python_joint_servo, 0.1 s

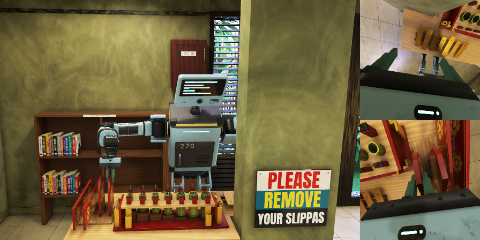R joints 121 82 -95 100 -94 75 -160, 496 -507 932, 26 0 -97, -1 -100 0, 16. L joints 158 47 -90 95 122 -115 55, 430 266 1234, 0 0 -100, 0 -100 0, 110. Torso joints 402. Base. Camera 2142 -248 1538, -98 7 -17, 7 100 1
right.servo_j([2.119, 1.427, -1.655, 1.753, -1.647, 1.313, -2.798])
right.gripper.move(0.016)
left.servo_j([2.751, 0.815, -1.579, 1.650, 2.135, -2.013, 0.966])
left.gripper.move(0.110)
torso.move(0.402)
base.move(0.000, 0.000, 0.000)

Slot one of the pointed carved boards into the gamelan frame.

right.gripper.move(0.000)
